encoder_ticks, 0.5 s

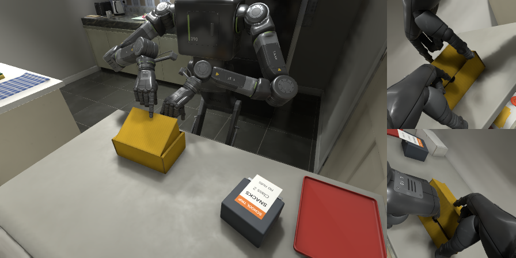R joints 57 30 -61 116 36 -78 44, 463 -30 142, 12 6 -99, 88 46 13, 71, tips 15 -12 123, 16 105 124, 7 44 74, -10 40 66, -22 39 60. L joints 44 33 -66 123 14 -71 53, 433 24 82, 25 -11 -96, -87 41 -27, 67, tips 15 12 123, 15 -97 126, 7 -44 74, -10 -40 66, -21 -39 59. Torso joints 346. Base. Camera 967 400 537, -70 -36 -62, -44 90 -3
2695,2394,1352,3372,2456,1156,2553,71,15,-12,123,16,105,124,7,44,74,-10,40,66,-22,39,60,2551,2423,1294,3442,2204,1240,2650,67,15,12,123,15,-97,126,7,-44,74,-10,-40,66,-21,-39,59,346,0,0,2048

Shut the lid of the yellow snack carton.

2677,2400,1345,3377,2439,1169,2556,70,15,-11,123,16,103,125,7,44,74,-10,40,66,-21,39,60,2543,2424,1291,3441,2199,1243,2651,70,15,12,123,15,-102,124,7,-44,74,-10,-41,66,-21,-39,60,346,0,0,2048
